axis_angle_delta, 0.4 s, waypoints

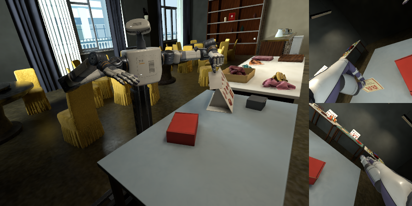R 528 -290 357, 31 14 -94, 85 39 34, 30, tips 56 104 74, 27 143 97, 4 153 102, -17 145 98, -40 123 85. L 528 290 358, 31 -14 -94, -85 40 -34, 0, tips 15 -40 123, 17 -49 125, 6 -45 63, -10 -43 56, -22 -41 51. Base. Camera 1253 -465 597, -84 37 -40, 44 90 -8

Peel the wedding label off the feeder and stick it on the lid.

right position: 0.0 0.0 0.0; rotation: 0.30 -0.95 -0.13 0.1; gripper: 3.0; thumb: 0.0 0.0 0.0; index: 0.0 0.0 0.0; middle: 0.0 0.0 0.0; ring: 0.0 -0.1 0.1; little: 0.0 0.0 0.0
left position: 0.0 0.0 0.0; rotation: 0.16 0.96 -0.25 0.1; thumb: 0.3 -1.5 -0.6; index: 0.3 1.6 -0.8; ring: 0.0 0.1 0.0; little: 0.0 0.0 0.1
base: 4.8 -11.7 12.0
